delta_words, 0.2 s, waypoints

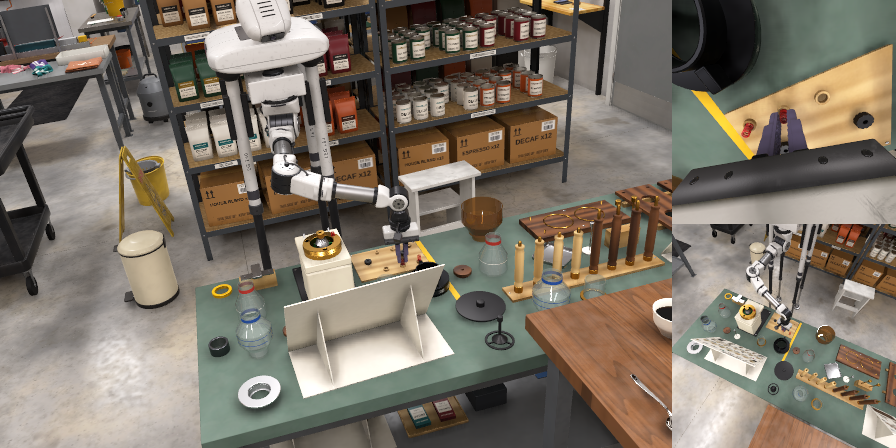R 91 1078 1680, -1 100 1, -100 -1 -5, 11. Base. Camera 1117, -6 48 88, 99 12 0

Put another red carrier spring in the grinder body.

R left 3 up 19 near 2 tipaway 0 close 10 B500499500
